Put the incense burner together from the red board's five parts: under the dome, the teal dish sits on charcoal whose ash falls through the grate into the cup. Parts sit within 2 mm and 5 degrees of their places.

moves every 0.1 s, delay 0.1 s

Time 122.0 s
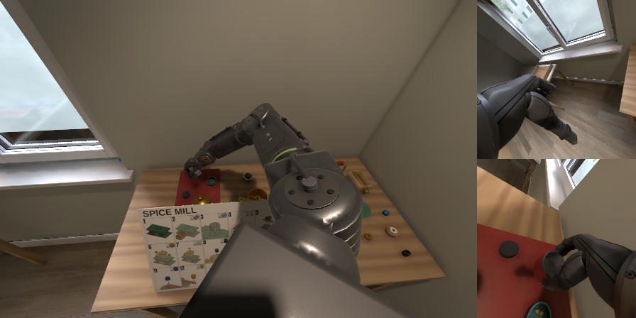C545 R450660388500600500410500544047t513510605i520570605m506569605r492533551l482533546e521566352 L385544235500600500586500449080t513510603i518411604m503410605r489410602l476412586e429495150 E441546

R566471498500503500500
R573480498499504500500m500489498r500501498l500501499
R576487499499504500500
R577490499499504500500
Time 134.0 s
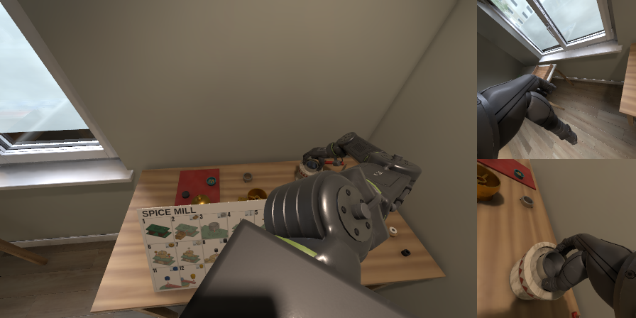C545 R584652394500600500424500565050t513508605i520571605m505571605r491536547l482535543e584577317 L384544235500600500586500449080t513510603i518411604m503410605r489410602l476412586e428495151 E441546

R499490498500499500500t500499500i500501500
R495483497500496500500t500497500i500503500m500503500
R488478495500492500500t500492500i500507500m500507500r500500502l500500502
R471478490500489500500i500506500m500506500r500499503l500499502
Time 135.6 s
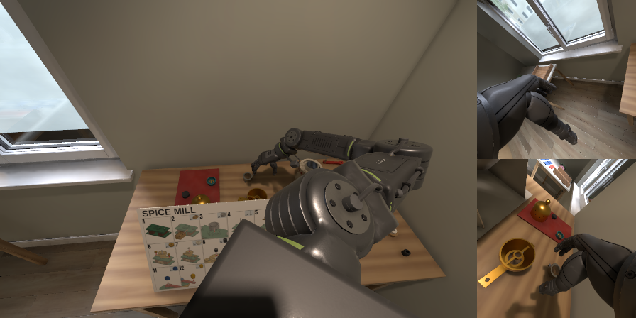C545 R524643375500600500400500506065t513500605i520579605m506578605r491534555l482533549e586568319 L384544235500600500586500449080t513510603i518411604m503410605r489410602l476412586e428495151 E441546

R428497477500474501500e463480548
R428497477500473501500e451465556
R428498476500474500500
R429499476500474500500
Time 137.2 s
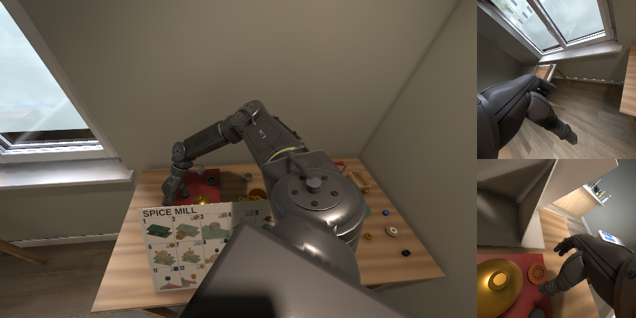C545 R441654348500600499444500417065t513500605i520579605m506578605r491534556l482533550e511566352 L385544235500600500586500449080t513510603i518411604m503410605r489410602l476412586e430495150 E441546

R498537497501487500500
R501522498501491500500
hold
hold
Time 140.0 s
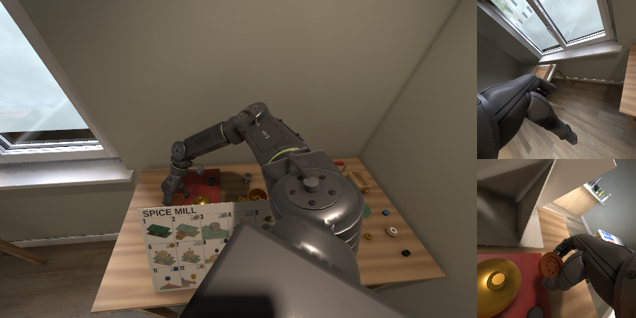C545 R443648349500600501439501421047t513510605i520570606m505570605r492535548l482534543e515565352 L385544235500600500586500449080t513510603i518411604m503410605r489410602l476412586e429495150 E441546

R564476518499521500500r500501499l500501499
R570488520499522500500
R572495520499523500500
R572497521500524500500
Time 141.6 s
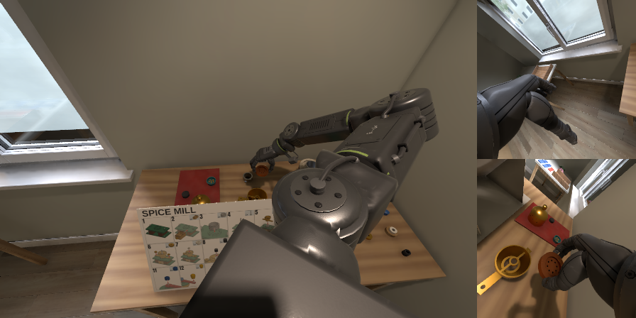C545 R527638376500600500401500513047t513510605i520570606m505570605r492536547l482535542e582547329 L384544235500600500586500449080t513510603i518411604m503410605r489410602l476412586e429495151 E441546

R572498520500523500500e520515471
R572498520500522500500e517519473
R572499520500521499500e513524477
R572500520500519499500e508525483
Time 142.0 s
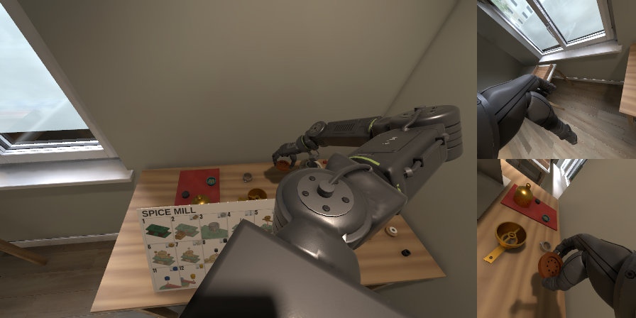C545 R550637384499600500407499537047t513510605i520570606m505570605r492536547l482535542e589551320 L384544235500600500586500449080t513510603i518411604m503410605r489410602l476412586e428495151 E441546

R571501520500518499500e503527489
R568504519500516499500e498531495
R560507517500514499500e493532500
R544512512500513499500e492530502
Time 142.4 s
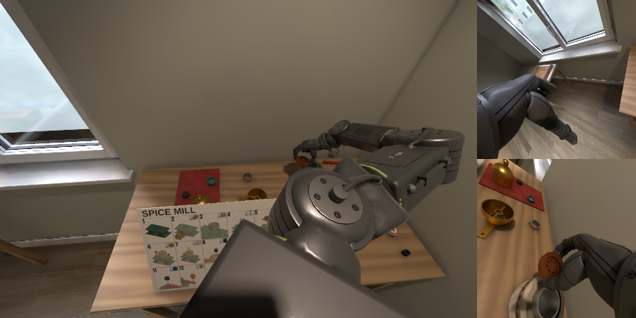C545 R572638391499600500416500555047t513510605i520570606m505570605r492536547l482535542e590559315 L384544235500600500586500449080t513510603i518411604m503410605r489410602l476412586e428495151 E441546

R527515506500511500500e493526501
R513512503
hold
R501501500501501499500
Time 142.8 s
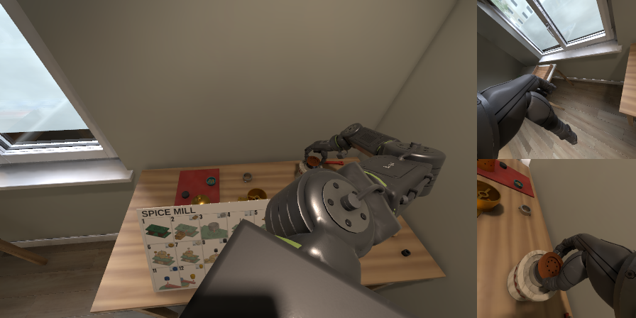C545 R583642394499600499424500565047t513510605i520570606m505570605r492536547l482535542e588568316 L384544235500600500586500449080t513510603i518411604m503410605r489410602l476412586e428495150 E441546

hold
hold
hold
hold
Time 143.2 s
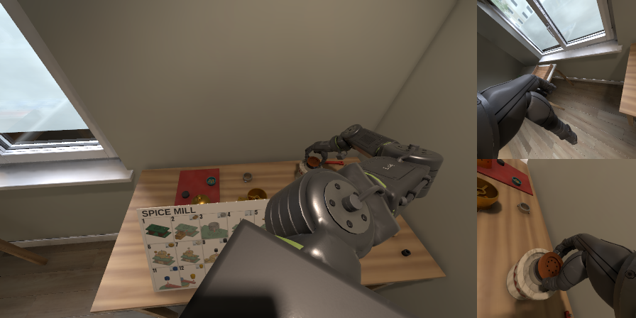C545 R584643394500600500424500565047t513510605i520570606m505570605r492536547l482535542e588569316 L384544235500600500586500449080t513510603i518411604m503410605r489410602l476412586e428495151 E441546

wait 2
R500500499
R499502499
R499504499
R499506499
R499506499
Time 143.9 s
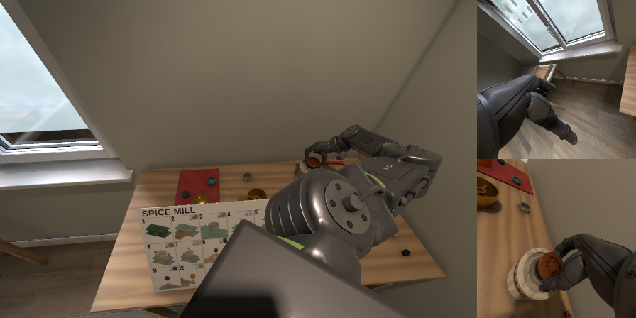C545 R583644394500600500424500565047t513510605i520570606m505570605r492536547l482535542e588569316 L384544235500600500586500449080t513510603i518411604m503410605r489410602l476412586e428495151 E441546

R499506499
R500507499
R500507499
R500505499
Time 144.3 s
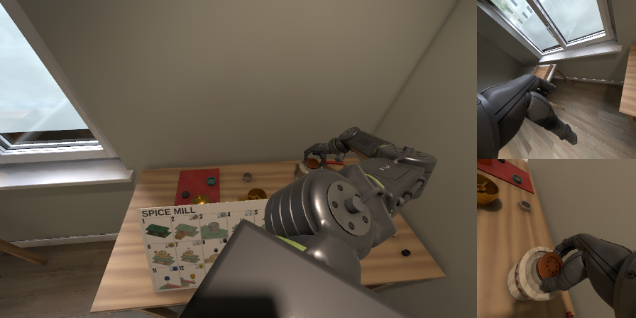C545 R583646394500600500424500565047t513510605i520570606m505570605r492536547l482535542e587571316 L384544235500600500586500449080t513510603i518411604m503410605r489410602l476412586e428495151 E441546

Rt502522496r500501500
hold
hold
hold
Rt501515498i499492499m500492498
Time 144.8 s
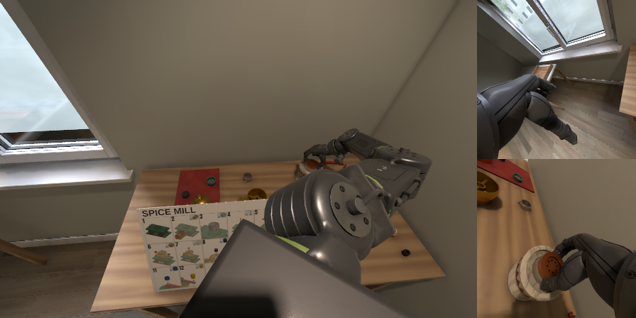C545 R583648395500600500424500565048t513510605i520570605m505570605r492536547l482535542e586572317 L384544235500600500586500449080t513510603i518411604m503410605r489410602l476412586e428495151 E441546

Rt500504500i500498500m500497500
R500500498t500499500i500501500m500501500
Rt500499500i500502500m500501500
Rt500499500i500502500m500502500
Rt500498500i500502500m500502500
Rt500497500i500503500m500504500
Ri500502500m500503500
R499498499t500495500i500503500m500503500r500498502l500499503
R500494499m500501500r500499502
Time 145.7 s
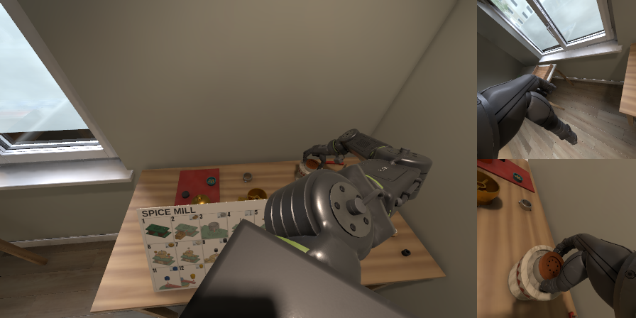C545 R583648394500600500424500565057t513505605i520574606m505575605r492536547l482535542e586572317 L384544235500600500586500449080t513510603i518411604m503410605r489410602l476412586e428495151 E441546

R498488499t500498500r500498505l500498505
R494482498r500500504l500499502
R484479496t500503500i500498500m500497500r500499506l501499504
R466483493t500504500i500496500m500495500
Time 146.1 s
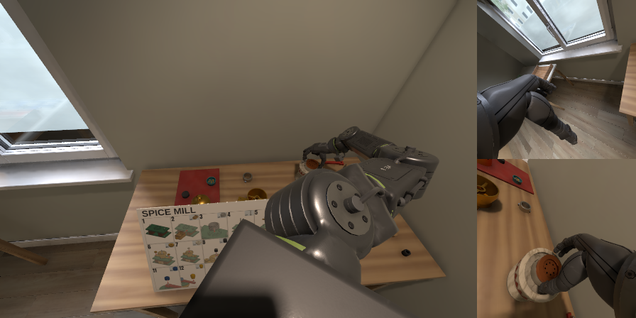C545 R582644394500600500424500565061t513502605i520576606m505576605r492534552l482533547e587570316 L384544235500600500586500449080t513510603i518411604m503410605r489410602l476412586e428495151 E441546

R448490490500499500500t500504500m500495500
R435499488t500504500i500496500m500495500l500500501
R428505487500497501500t500504500i500496500m500496500
R425508486500496501500t500504500i500496500
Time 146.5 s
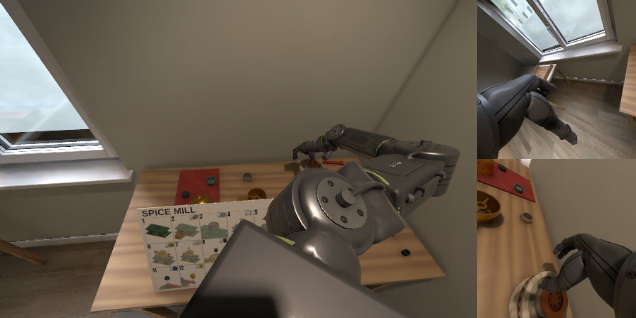C545 R567642392501600500424501565051t513507605i520571606m505570605r492534556l482533550e590564314 L384544235500600500586500449080t513510603i518411604m503410605r489410602l476412586e428495151 E441546

R424509486500495501500t500502500i500499500
R424510485500494501500t500509499i499496500m500495499r500500498l500500499
R424510486500494501500t500502500i500498500m500498500r500500499l501500500
R424509486500493501500t500509499i499494499m500496499r500500498l500500499
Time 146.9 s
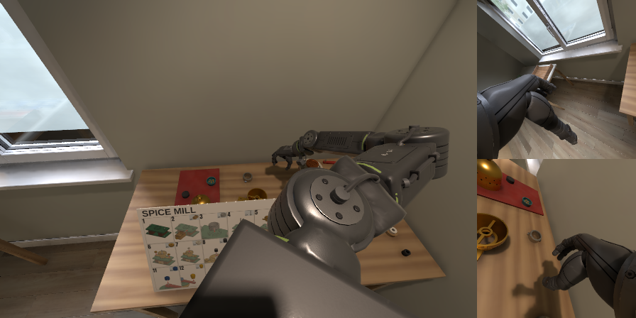C545 R544645388500600500421500561040t513514604i520567606m505566605r492534555l482533549e588559319 L384544235500600500586500449080t513510603i518411604m503410605r489410602l476412586e428495151 E441546

R425509486500493500500t499497500i500501500m500502500r500500501l500500501
R428509486500493500500
R431509486500493500500
R437510486499493501500
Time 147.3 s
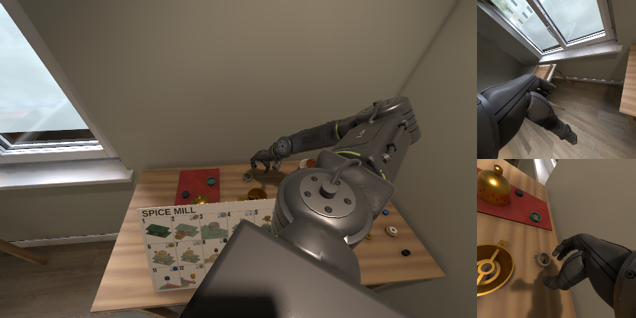C545 R521648385501600501417501555042t512513604i520567606m505567605r492534555l482533550e578553332 L384544235500600500586500449080t513510603i518411604m503410605r489410602l476412586e428495151 E441546

R444509485499494502500t500499500
R451508486499495502500e473509518 Le500500500
R453506488500496501500
R445507489501495500500e470516516 Le502505500
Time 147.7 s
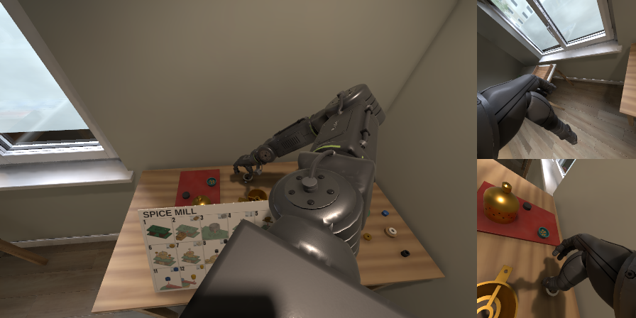C545 R504652380499600499413500548044t512511604i520568606m505567605r492534556l482533550e566551343 L384545235500600500586500449080t513510603i518411604m503410605r489410602l476412586e429495151 E441546

R436507489502495500500e459514519
R429507489502494500500e449511522
R426509488501494500500
R424510487500494500500
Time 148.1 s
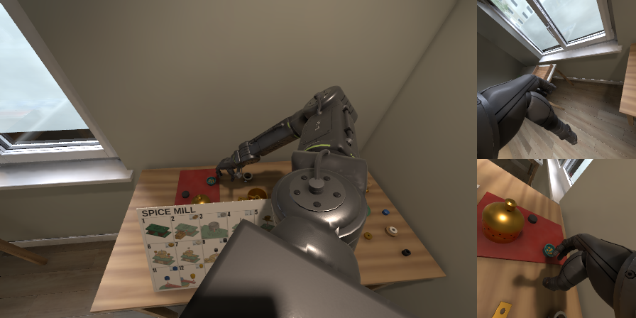C545 R484654377500600500410500543044t512511604i520568606m505567605r492534556l482533550e554555348 L384544235500600500586500449080t513510603i518411604m503410605r489410602l476412586e429495151 E441546

R425509486500495501500
R425509486500495501500
R427511486
R431514487501497500500
